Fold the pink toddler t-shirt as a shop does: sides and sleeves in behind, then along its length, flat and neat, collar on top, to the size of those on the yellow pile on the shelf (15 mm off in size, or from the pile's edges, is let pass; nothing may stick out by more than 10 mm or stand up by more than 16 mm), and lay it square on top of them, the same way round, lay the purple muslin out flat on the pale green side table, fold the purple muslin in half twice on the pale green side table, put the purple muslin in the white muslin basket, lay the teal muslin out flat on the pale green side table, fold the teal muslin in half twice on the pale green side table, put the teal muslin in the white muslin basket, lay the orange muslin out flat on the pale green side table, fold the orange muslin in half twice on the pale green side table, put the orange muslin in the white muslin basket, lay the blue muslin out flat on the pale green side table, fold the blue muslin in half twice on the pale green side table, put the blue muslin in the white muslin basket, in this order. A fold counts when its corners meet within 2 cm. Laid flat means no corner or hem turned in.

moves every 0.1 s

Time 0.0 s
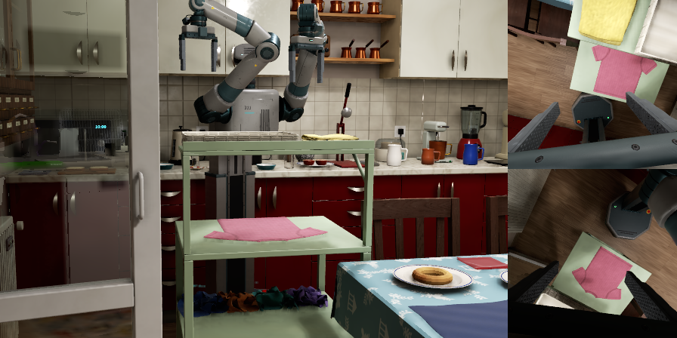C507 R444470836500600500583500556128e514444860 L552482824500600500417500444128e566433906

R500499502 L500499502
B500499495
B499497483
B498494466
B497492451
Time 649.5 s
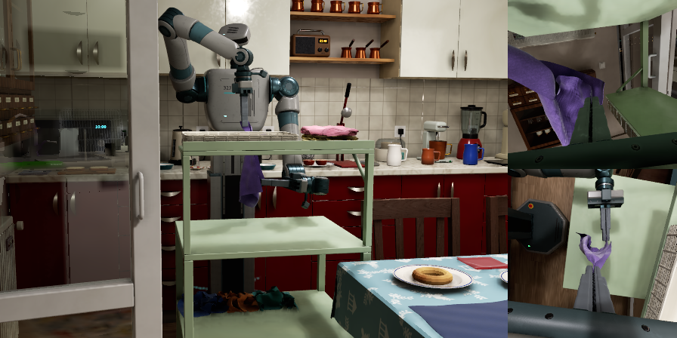C507 R491525817503600500520500402002e417422844 L507579808408490463537500407002e547587916

L500499501500500500497
hold
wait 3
R495502503501500498500e488510494 L507496507502501494500
R490504505501500496500e475517490 L515493513505503487500
R486506507502500494500 L522491518507504482500
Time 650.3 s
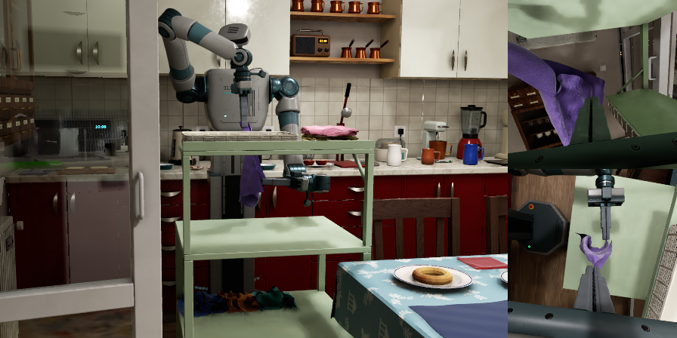C507 R490526817505600501520500402002e414424843 L509579810407495464536500407002e550587917

R484507508502500494500 L524491519507504480500e538494500
R484507508502500494500 L524491519507505480500e538492497
R484508508502500494500 L524490519507505480500e538490495
R485509509502500493500 L522487520507504480500e538488493
R487510510502499493500 L519485521506504480500e536486492
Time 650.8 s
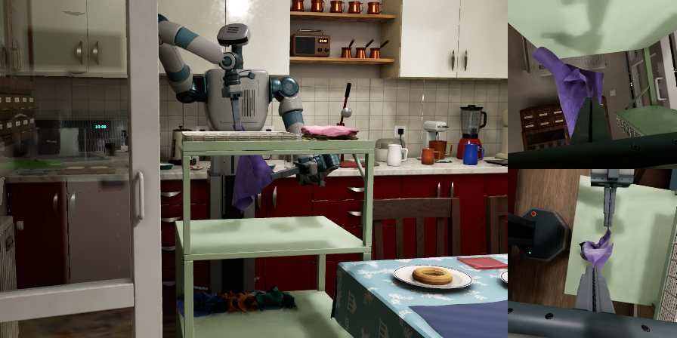C507 R484529820513599503520501402002e401428842 L518575817408525470531500405002e565584917

R487512511501499492500 L517483522506504480500
R488512511501500492500 L516482522506504480500
R488513511502500492500 L515482522506504480500
R488512511502500492500e469523497 L515482522506504480500e539477485
R488513511502500493500e466530496 L515481522505504480500e546471484
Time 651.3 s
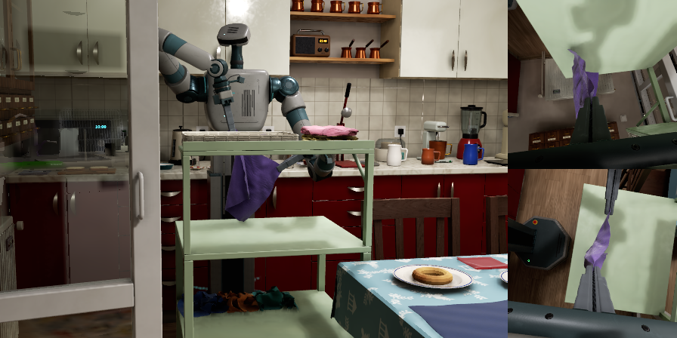C507 R479534824524597505520500402002e389434842 L525568825418552477526500404002e579578913

R488513511502500493500e467530497 L515481522506504480500e551465483
R489513511503500494500 L512479523507504481500e549460480
R490512511505500494500 L509476524508503483500e544457476
R492512511506500495500 L506473524509503484500e539454473
R492512512507501496500 L505472524510503484500e535451471
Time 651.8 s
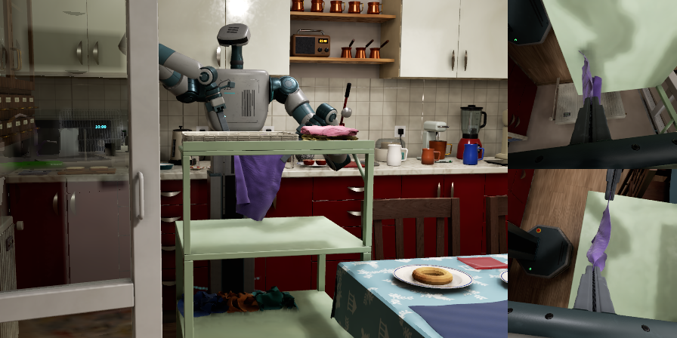C507 R475540828532594510520504402002e377444842 L529560834434573487523503403002e598562906

R492513512507501496500 L505472524510504484500e531448469
R492513512507501496500 L505472524511503484500e526447468
R492513512507500496500 L505472525510503485500e522447469
R493511511507500496500 L505473523510503485500e517449470
R495508508505500497500 L504480517507502489500e511462478
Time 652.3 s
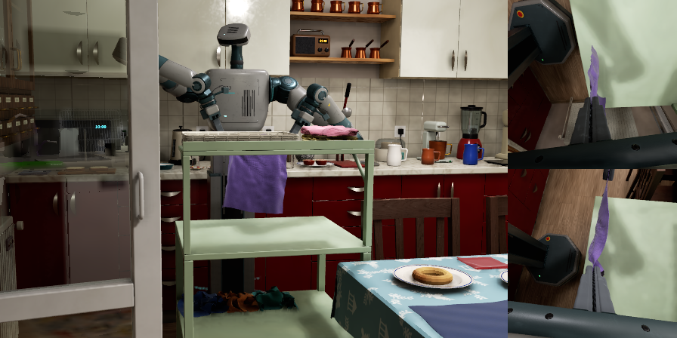C507 R472545832538591519520512403002e371452841 L531549843451587500520511403002e609541894

R497504505 L502489510
hold
hold
hold
hold
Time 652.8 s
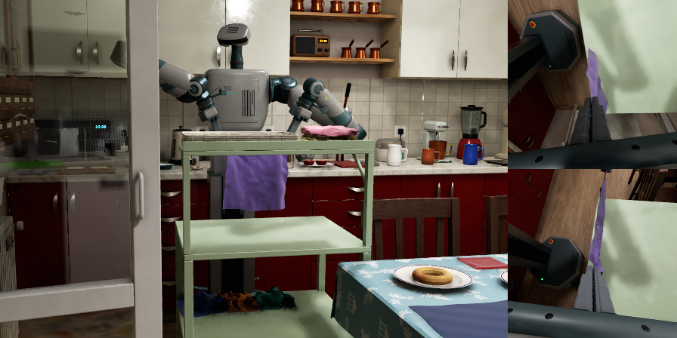C507 R471547833539590521520514403002e369454842 L532547845456590504520514403002e611536891

hold
hold
hold
R500499501
hold
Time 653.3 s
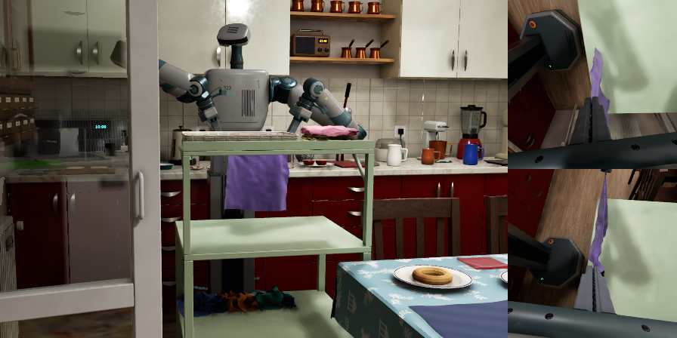C507 R471547833539590521520514403002e369454842 L532547845456590504520514403002e611536891

hold
hold
hold
hold
hold
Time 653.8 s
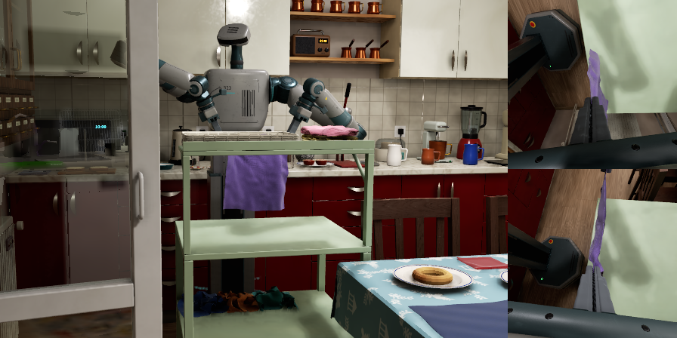C507 R471547833539590521520514403002e369454842 L532547845456590504520514403002e611536891

hold
hold
hold
hold
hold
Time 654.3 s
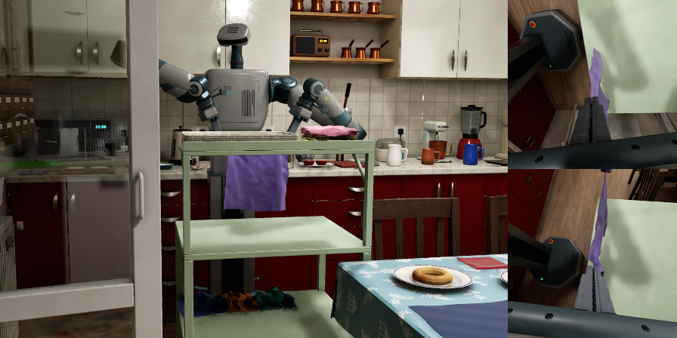C507 R471547833539590521520514403002e369454842 L532547845456590504520514403002e611536891

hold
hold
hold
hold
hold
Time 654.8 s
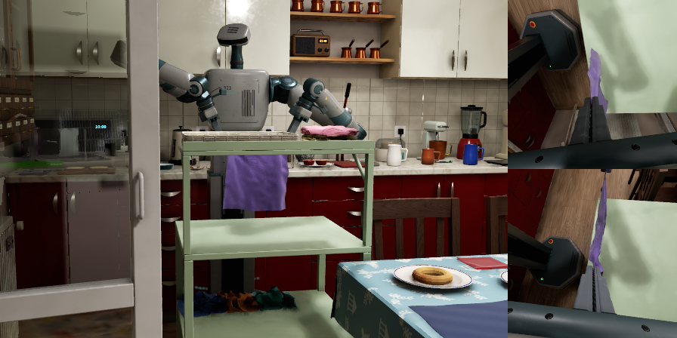C507 R471547833539590521520514403002e369454842 L532547845456590504520514403002e611536891

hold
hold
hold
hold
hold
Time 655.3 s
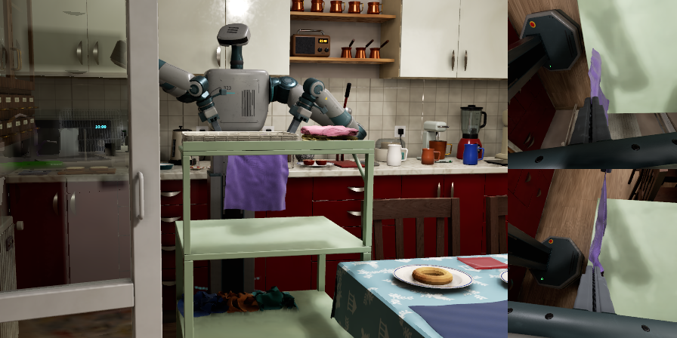C507 R471547833539590521520514403002e369454842 L532547845456590504520514403002e611536891

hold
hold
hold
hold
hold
